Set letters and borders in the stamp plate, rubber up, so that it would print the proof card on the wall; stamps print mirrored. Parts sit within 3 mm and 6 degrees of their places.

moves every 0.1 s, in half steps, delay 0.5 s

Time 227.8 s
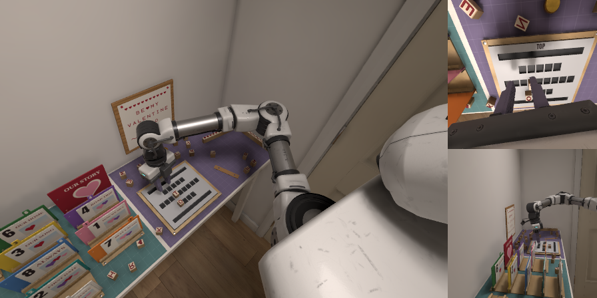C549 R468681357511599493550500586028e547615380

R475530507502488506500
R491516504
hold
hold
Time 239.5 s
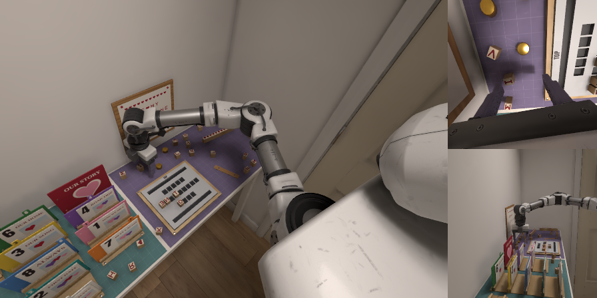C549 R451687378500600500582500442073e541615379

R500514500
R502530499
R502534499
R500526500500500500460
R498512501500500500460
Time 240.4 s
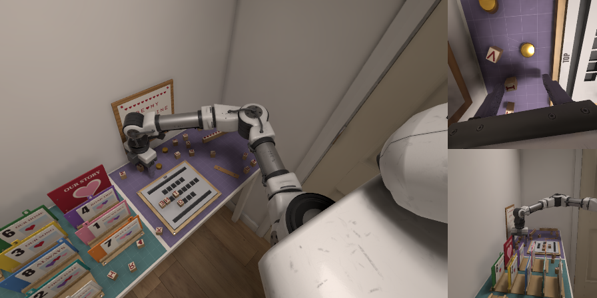C549 R451692378500600500582500442073e540618379

hold
hold
R500496500
R500470500
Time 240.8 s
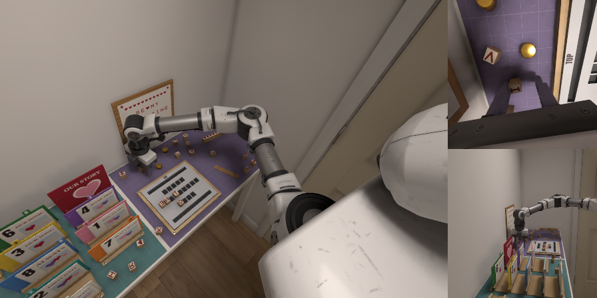C549 R451694378500600500582500442038e540619379

R503444497
R514430487500502500500
R529436472499506498500
R557456449499508498500
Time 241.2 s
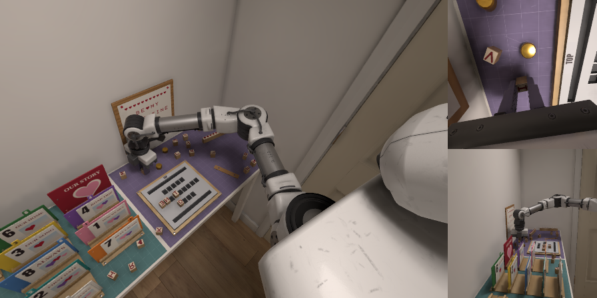C549 R451694378500600500582500442019e540618379

R579480427499510498500e568478506
R592496415499514498500e574486505
R593504412499514498500e571488502
R582518421499512498500
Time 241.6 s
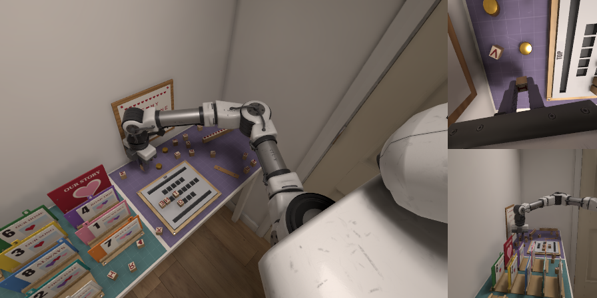C549 R452685377499600500581501442019e542613379

R564532437499510498500
R539542464
R515546485
R503532497
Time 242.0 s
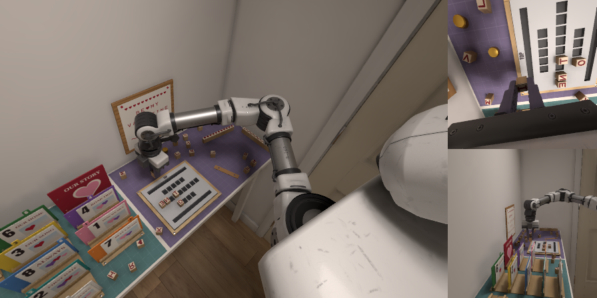C549 R467678364500600500577500436019e555608380

R499514498
R500504500
hold
R500500500
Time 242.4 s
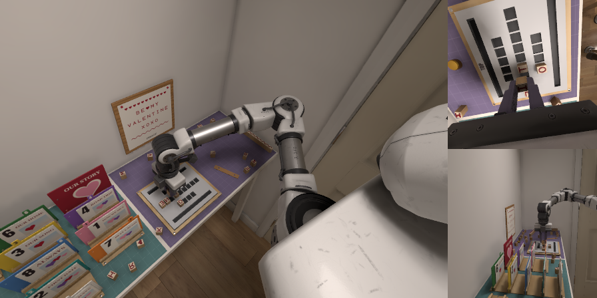C549 R480685350500600500572500431019e563609380

hold
hold
R500506500
R500514500
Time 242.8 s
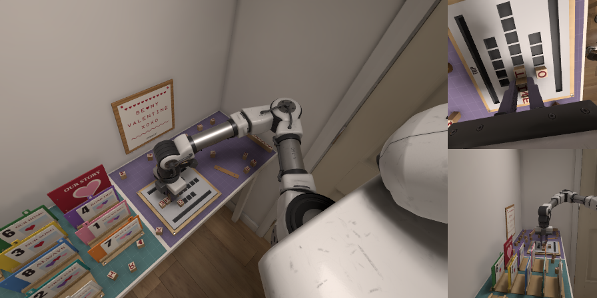C549 R481688350500600500572500431019e563610380

R500518500
R500518500
R500512500
hold
hold
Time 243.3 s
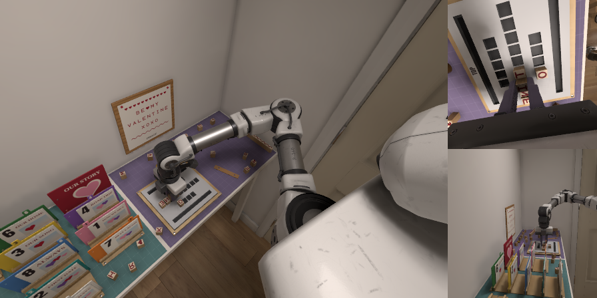C549 R481690350500600500572500431019e563611380

R500502500500500500510
R500502500500500500508
hold
hold
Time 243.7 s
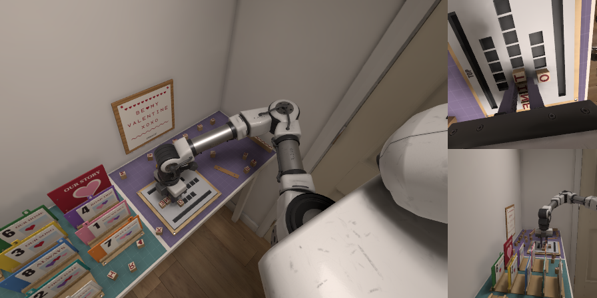C549 R481692350500600500572500431019e563612380

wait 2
R500484500
R500458500
R493454505500496500500
R481472511500484500500
R459490522502466499540
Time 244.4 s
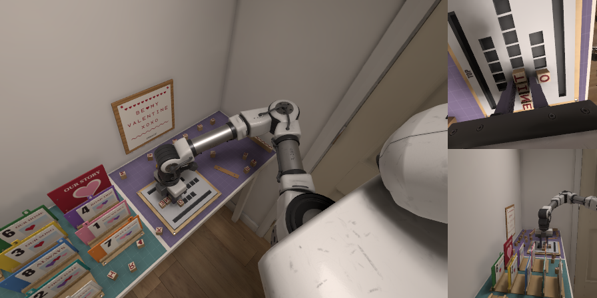C549 R481692350500600500572500431027e563612380

R437494536504446498540
R419494546506432498540
R412496549507424497540
R408498550508422499540
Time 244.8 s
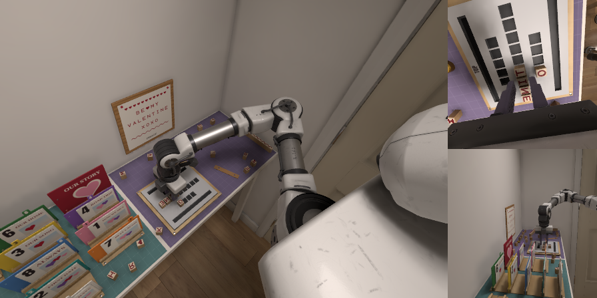C549 R480685351500600500574500433027e562608380

R409502552507422501533
R411506551508422503500
R414508548508424503500
R426510541508436503500
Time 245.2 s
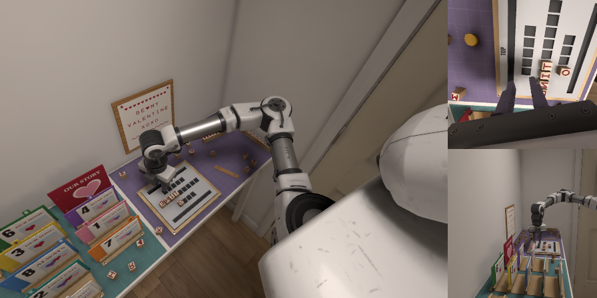C549 R468684357501600503592500461027e553609380

R449510528506456504500
R472510516503476503500
R488508507501490502500
R496506502
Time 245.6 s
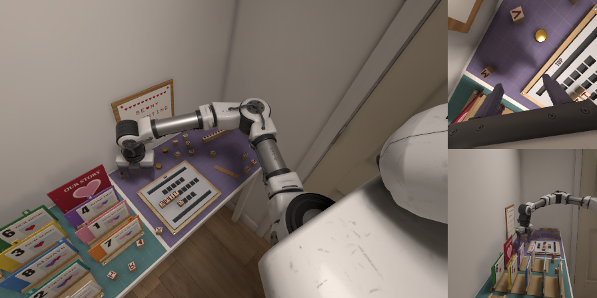C549 R447685369498600508597500524073e535613377

hold
hold
hold
R501516502
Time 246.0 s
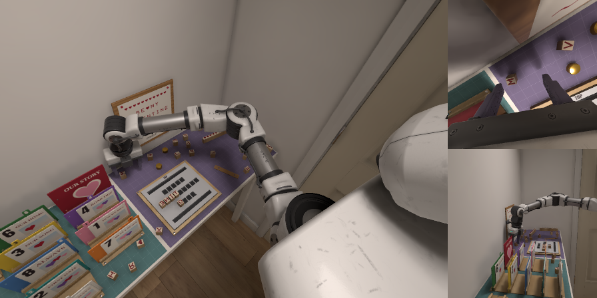C549 R438687374494599510586500550073e530615376

R499532503
R498536501
R500526500500498500460
R500512500500498500460
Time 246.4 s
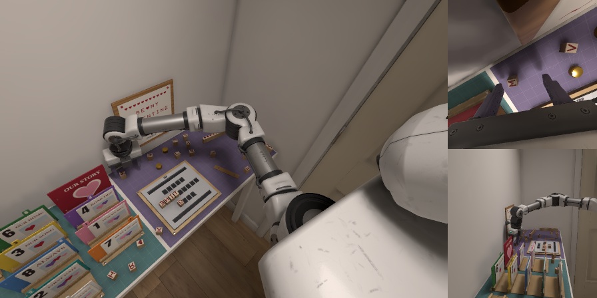C549 R438687374494599510586500551073e530616376

R500504500500500500460
hold
R502500499500500500460
R502500499500500500460
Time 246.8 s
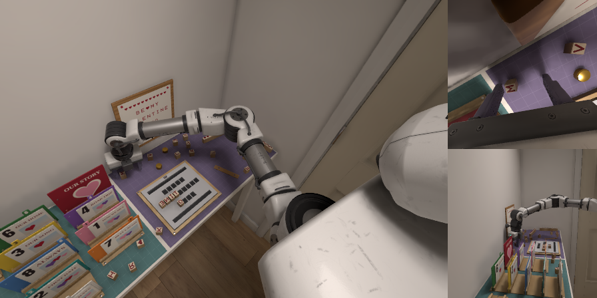C549 R437694375494599510586500551073e530619376

R500500500500500500463
hold
hold
hold
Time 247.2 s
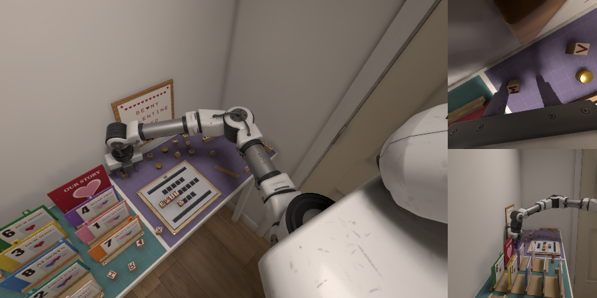C549 R438694375494599510586500551037e530619376

R502496499500502500500
R512472497500510500500
R527446491500524500500
R549440483500544500500
R569452477500562500500
R578472473499574498500
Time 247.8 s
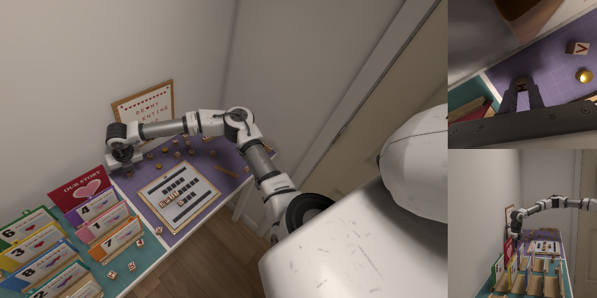C549 R438694375494599510586500551019e530619376

R583488471499578498500
R585500470499578498500
R585502470499578498500
R581504471499576498500e553494506
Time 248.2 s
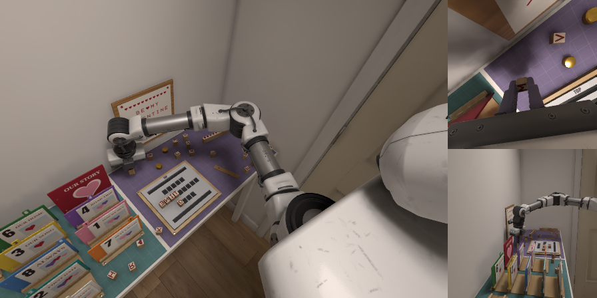C549 R445684372496599512596500529019e537611377

R576510474499572498500
R557526480499554498500
R536538487500534500500
R517530493500518500500
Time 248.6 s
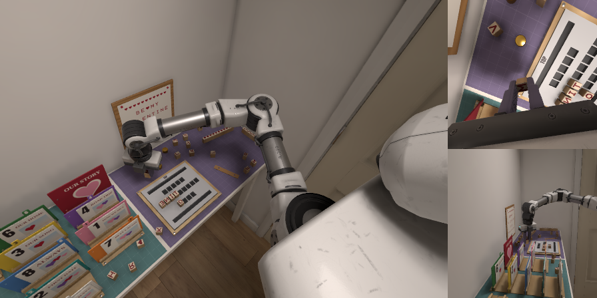C549 R462681366503599512597501474019e549606379

R506514498
R500504500
hold
hold
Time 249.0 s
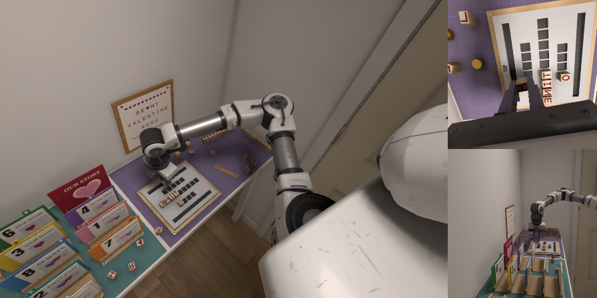C549 R476685361508599509576500435019e556607380

hold
R500508500
R500514500
R500520500
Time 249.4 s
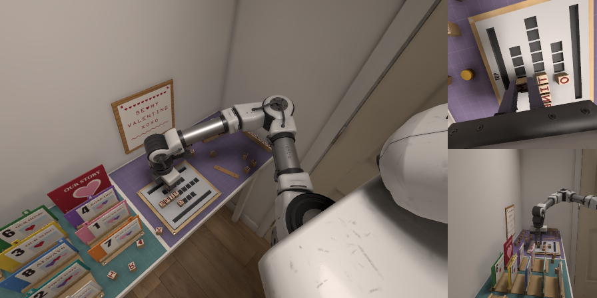C549 R477688360508599509572500431019e557608380

R500518500
R500512500
hold
hold
R500502500500500500510
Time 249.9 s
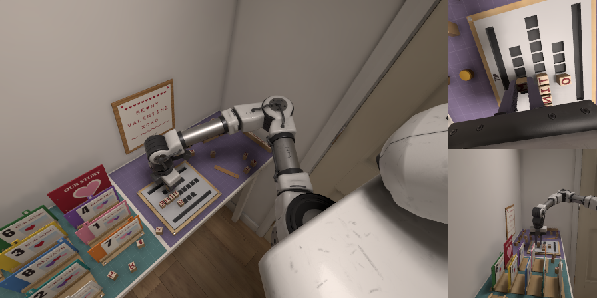C549 R477690360508599509572500431019e556610380

R500502500500500500508
hold
hold
hold
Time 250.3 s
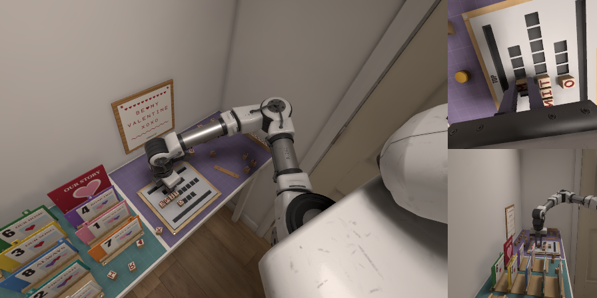C549 R477692360508599509572500431019e556610380

hold
R501484502
R501456502
R494444507502496499505
R486456519503486497500
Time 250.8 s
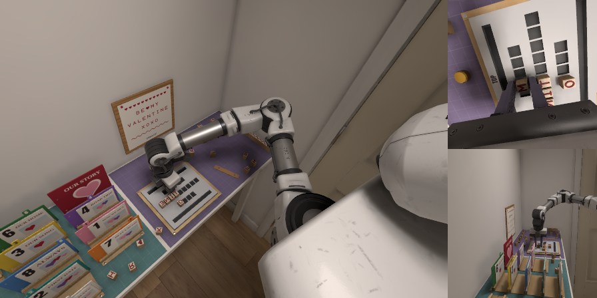C549 R477692360508599509572500431027e556610380

R472476540507466495500
R454486565512446493500
R441494584516432491500
R436498593519424494500
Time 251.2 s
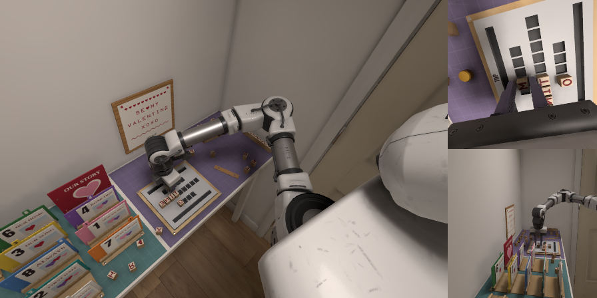C549 R477688361508599509572500431027e557608380

R436502595520422496500
R437506592520424500500
R446516578518436501500
R462526553512456503500
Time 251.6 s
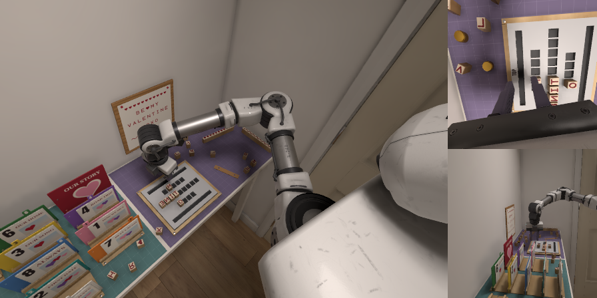C549 R472681369509598516586500449032e553604379

R478526529507474501500
R492518512
R497508503
R500504500501500502500
